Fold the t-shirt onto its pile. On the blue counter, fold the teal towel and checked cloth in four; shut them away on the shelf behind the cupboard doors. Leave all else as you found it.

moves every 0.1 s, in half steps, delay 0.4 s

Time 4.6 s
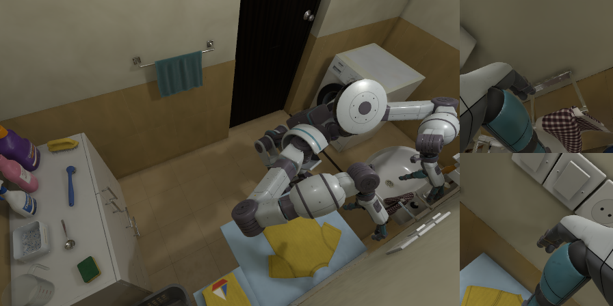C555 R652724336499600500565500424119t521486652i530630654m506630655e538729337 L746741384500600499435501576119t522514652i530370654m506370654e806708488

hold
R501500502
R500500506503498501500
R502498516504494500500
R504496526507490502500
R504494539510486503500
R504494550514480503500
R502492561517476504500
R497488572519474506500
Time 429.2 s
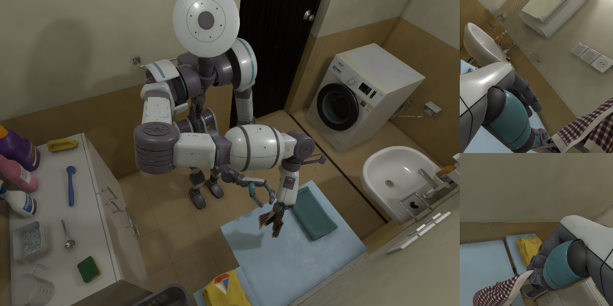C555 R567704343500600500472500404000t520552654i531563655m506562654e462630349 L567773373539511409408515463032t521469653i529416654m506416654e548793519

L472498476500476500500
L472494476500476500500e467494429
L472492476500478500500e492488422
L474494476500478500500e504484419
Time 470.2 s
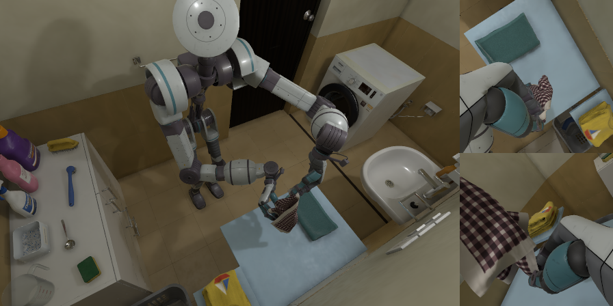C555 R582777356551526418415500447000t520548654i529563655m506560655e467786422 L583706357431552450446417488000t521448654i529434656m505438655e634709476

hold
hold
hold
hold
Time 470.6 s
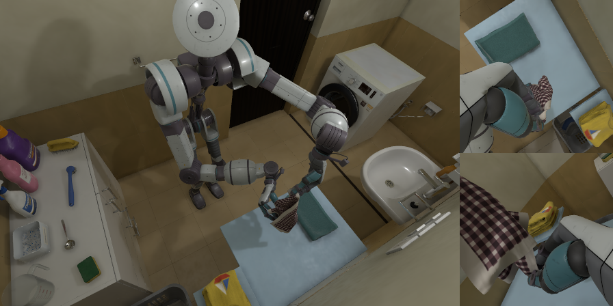C555 R582777356551526418415500447000t521548654i532562655m506560655e467786422 L583706357431552450446417488000t521448654i529434656m505438655e634709476

hold
hold
hold
hold
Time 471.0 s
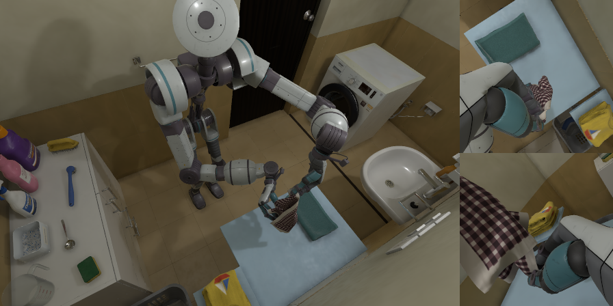C555 R582777356551526418415500447000t521548654i532562655m506560655e467786422 L583706357431552450446417488000t521448654i529434656m505438655e634709476

R497502503
R494504507
R493506509
R492504507
R492504507
R493504509
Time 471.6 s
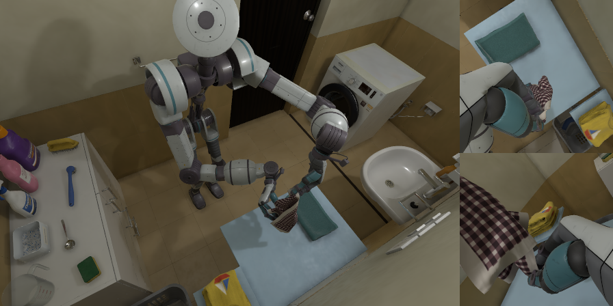C555 R582778356551526418415500447000t521548654i532562655m506560655e467786422 L583706357431552450446417488000t521448654i529434656m505438655e634709476

R493504509
R493504509
R493504509
R493506509e493502498
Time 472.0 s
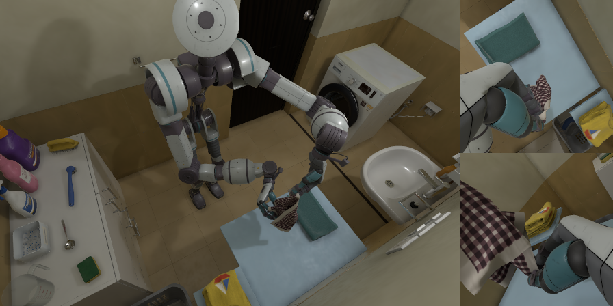C555 R580779358551526418415500447000t521548654i532562655m506560655e465787423 L583706357431552450446417488000t521448654i529434656m505438655e634709476

R492506507
R494504507
R495504508
R493504509
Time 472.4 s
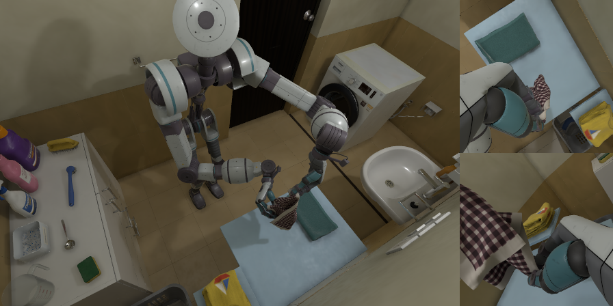C555 R578779360551526418415500447000t521548654i532562655m506560655e464787424 L583706357431552450446417488000t521448654i529434656m505438655e634709476

R493506509
R492504507
R492504507
R493504509
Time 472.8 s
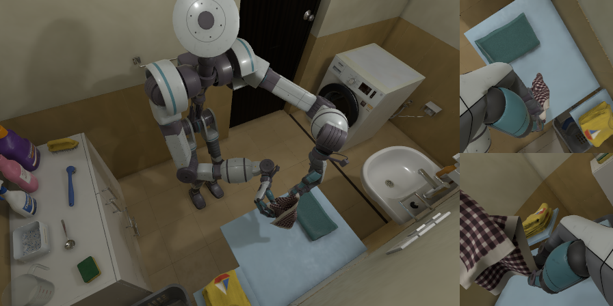C555 R577780361551526418415500447000t521548654i532562655m506560655e462788424 L583706357431552450446417488000t521448654i529434656m505438655e634709476

R493506509
R493506509
R492506507
R493504509
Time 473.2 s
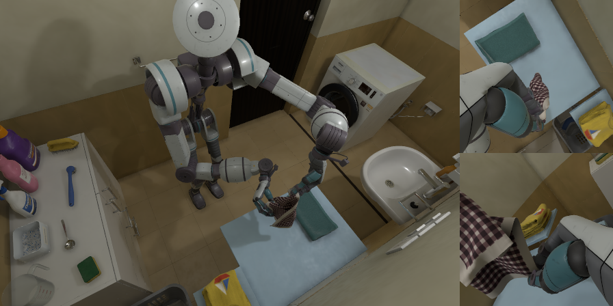C555 R575781363551526418415500447000t521548654i532562655m506560655e460789426 L583706357431552450446417488000t521448654i529434656m505438655e634709476

R493504509
R493504509
R492504507
R493504509
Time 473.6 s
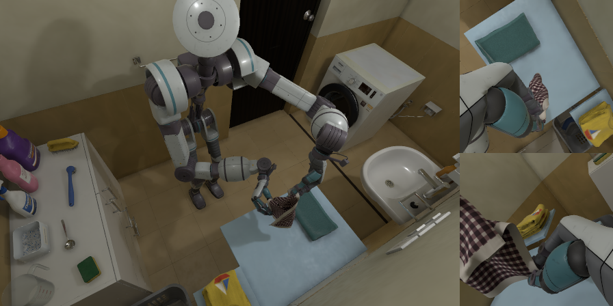C555 R574783365551526418415500447000t521548654i532562655m506560655e459789427 L583706357431552450446417488000t521448654i529434656m505438655e634709476

R493506509
R493506509e495500498
R494504507
R494502507
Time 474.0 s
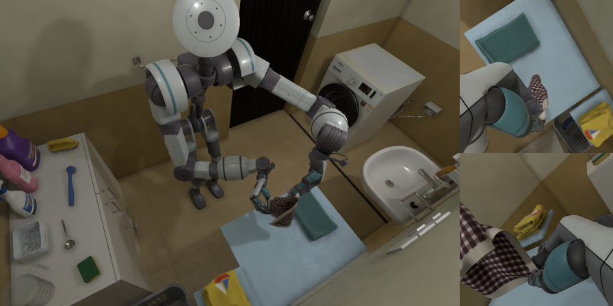C555 R572783366551526418415500447000t521548654i532562655m506560655e457790428 L583706357431552450446417488000t521448654i529434656m505438655e634709476

R493506509
R493506509
R492504507
R492504507
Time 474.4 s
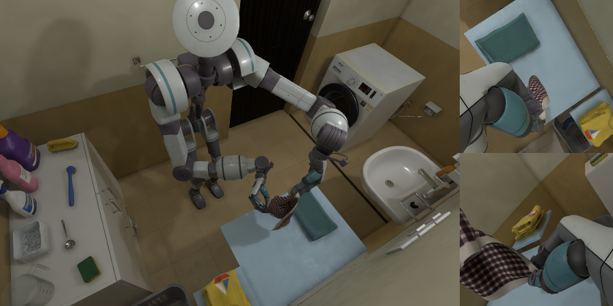C555 R571784368551526418415500447000t521548654i532562655m506560655e456790428 L583706357431552450446417488000t521448654i529434656m505438655e634709476

R493506509
R493506509
R493504509
R493504509
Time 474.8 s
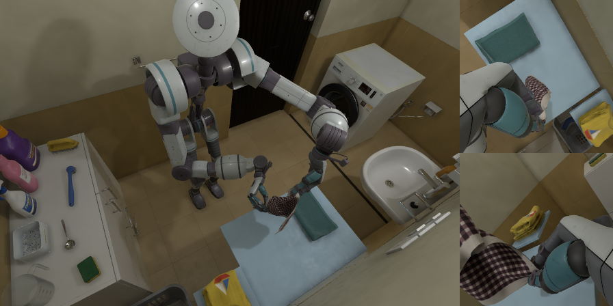C555 R569785370551526418415500447000t521548654i532562655m506560655e454791429 L583706357431552450446417488000t521448654i529434656m505438655e634709476

R495504508
R494504507
R492504507
R493504509
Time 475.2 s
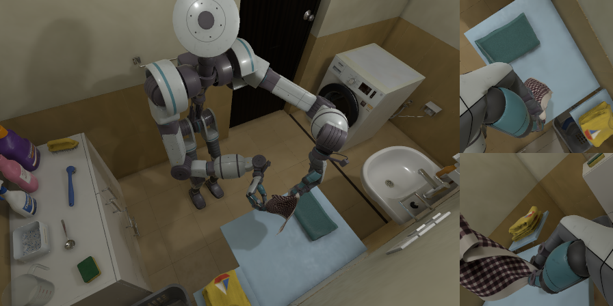C555 R568786372551526418415500447000t521548654i532562655m506560655e453791430 L583706357431552450446417488000t521448654i529434656m505438655e634709476

R493506509
R493506509
R493506509
R493504509
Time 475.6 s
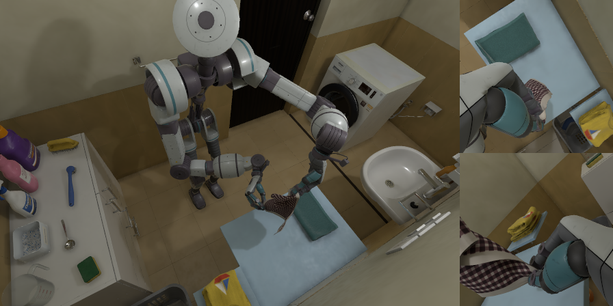C555 R566787373551526418415500447000t521548654i532562655m506560655e451791432 L583706357431552450446417488000t521448654i529434656m505438655e634709476

R493504509e494504517
R493504509e495506526
R493506509e494506528
R493504509e494504524
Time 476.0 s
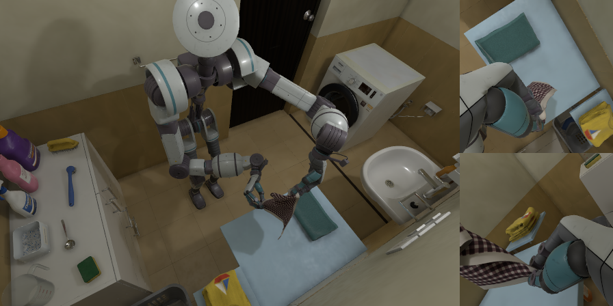C555 R565788375551526418415500447000t521548654i532562655m506560655e450792433 L583706357431552450446417488000t521448654i529434656m505438655e634709476

R493504509e493502515
R493504509
R494506507
hold
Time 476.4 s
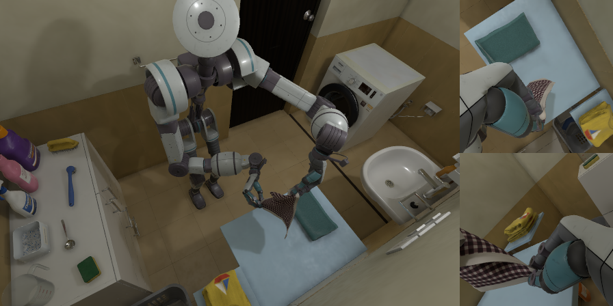C555 R563789377551526418415500447000t521548654i532562655m506560655e448793437 L583706357431552450446417488000t521448654i529434656m505438655e634709476

hold
hold
hold
hold
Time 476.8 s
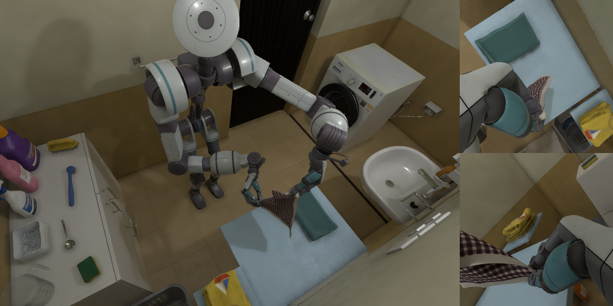C555 R562790379551526418415500447000t521548654i532562655m506560655e447793439 L583706357431552450446417488000t521448654i529434656m505438655e634709476

hold
hold
hold
hold
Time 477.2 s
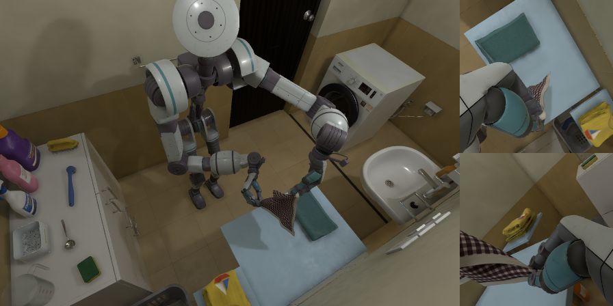C555 R562790379551526418415500447000t521548654i532562655m506560655e447793439 L583706357431552450446417488000t521448654i529434656m505438655e634709476

hold
hold
hold
hold
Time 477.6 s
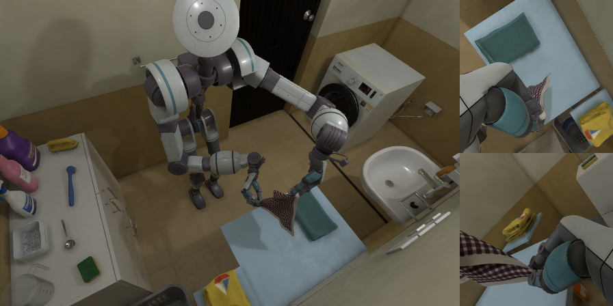C555 R562790379551526418415500447000t521548654i532562655m506560655e447793439 L583706357431552450446417488000t521448654i529434656m505438655e634709476

hold
hold
R499500503
R496502506
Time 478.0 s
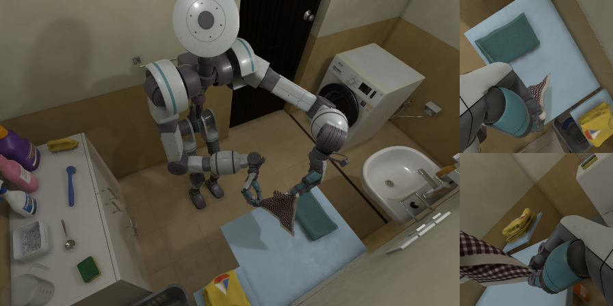C555 R562790379551526418415500447000t521548654i532562655m506560655e447793439 L583706357431552450446417488000t521448654i529434656m505438655e634709476

R495502508
R493504509
R493504509
R493504511
R493504511
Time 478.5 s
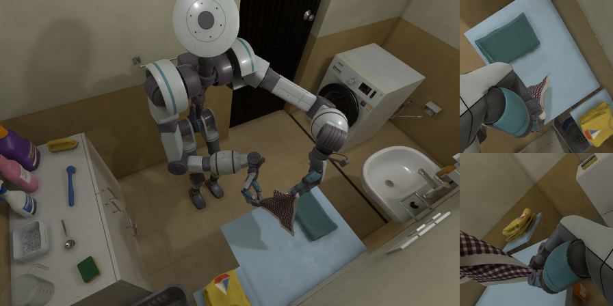C555 R562790379551526418415500447000t521548654i532562655m506560655e446793440 L583706357431552450446417488000t521448654i529434656m505438655e634709476

R493504511
R493504509
R493504509
R493504509
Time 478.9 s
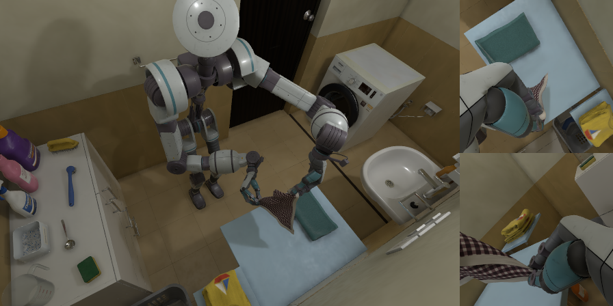C555 R560791381551526418415500447000t521548654i532562655m506560655e445794441 L583706357431552450446417488000t521448654i529434656m505438655e634709476

R495504510
R495502510
R493504509
R493504509
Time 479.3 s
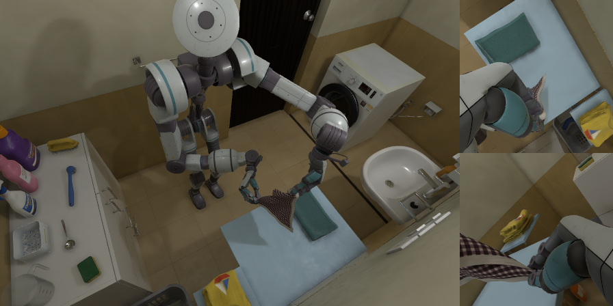C555 R559791383551526418415500447000t521548654i532562655m506560655e443794442 L583706357431552450446417488000t521448654i529434656m505438655e634709476

R493504511
R493504511
R493504511498500501500
R493504511
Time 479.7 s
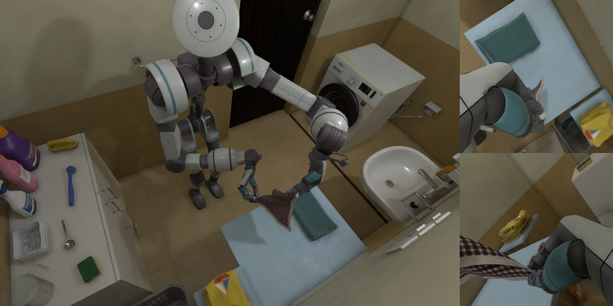C555 R558792385551526418415500447000t521548654i532562655m506560655e442794444 L583706357431552451446417488000t521448654i529434656m505438655e634709476

R493506511e493500498
R493506511
R493504509
R493504509
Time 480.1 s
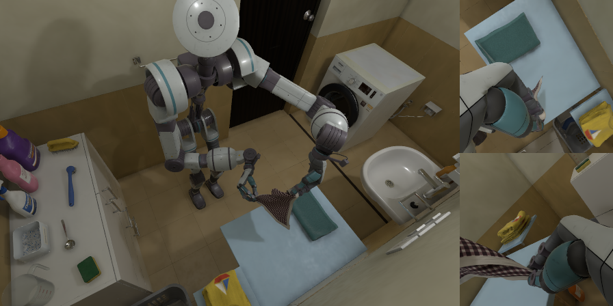C555 R556793387551526418415500447000t521548654i532562655m506560655e441794445 L583706357431552451446417487000t521448654i529434656m505438655e634709476

R491504510
R493506511
R493506509
R496504506
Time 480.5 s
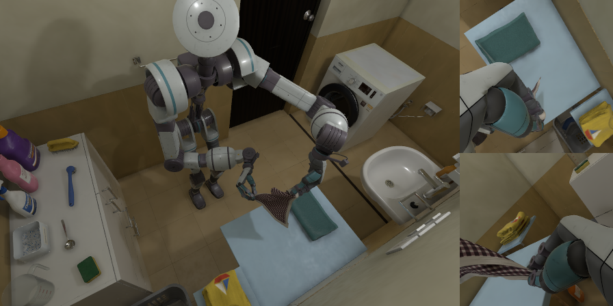C555 R555793389551525418415500447000t521548654i532562655m506560655e440794445 L583706357431552451446417487000t521448654i529434656m505438655e634709476

hold
hold
R499504503
hold
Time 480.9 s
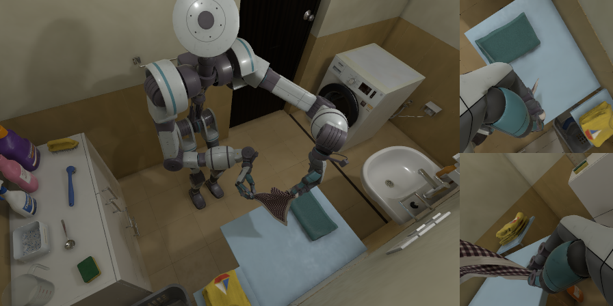C555 R554794391551525418415500447000t521548654i532562655m506560655e439794446 L583706357430552451446417487000t521448654i529434656m505438655e634709476

R497504503
R496506506
R493508509
R493508511
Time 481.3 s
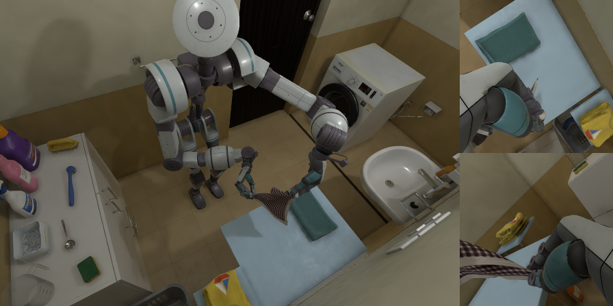C555 R554794391551525418415500447000t521548654i532562655m506560655e438794446 L583706357430552451446417487000t521448654i529434656m505438655e634709476

R492508512
R493508511
R492508514
R494508513
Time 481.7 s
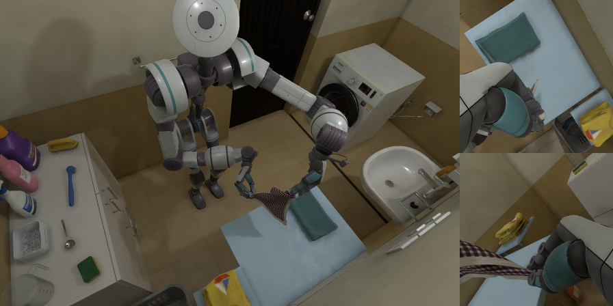C555 R553794392551525418415500447000t521548654i532562655m506560654e438794447 L583706357430552451446417487000t521448654i529434656m505438655e634709476

R492508514e491502523
R493508511502500499500e491502531
R492508514e491502533
R492508512e491500527
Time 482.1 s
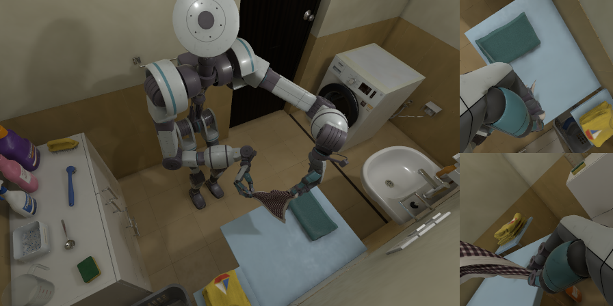C555 R552795394551525418415500447000t521548654i532562655m506560654e437794448 L583706357430552451446417487000t521448654i529433656m505438655e634709476

R492510514
R492510514
R492510514
R492510514
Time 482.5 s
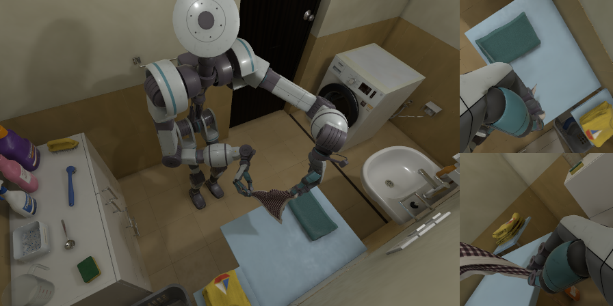C555 R551796395551526418415501447000t521548654i532562655m506560654e435795453 L583707357430552451446417487000t521447654i529432656m505438655e634709476

R492508512
R493508511
R495508508
hold
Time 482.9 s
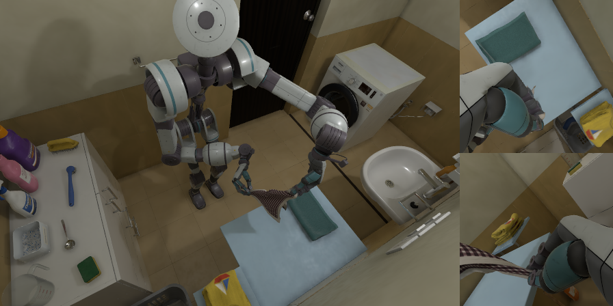C555 R550796397551526418415501448000t521548654i532562655m506560654e434795456 L583707357430553451446417487000t521447653i529432656m505438655e634709476

hold
hold
R496508506
hold
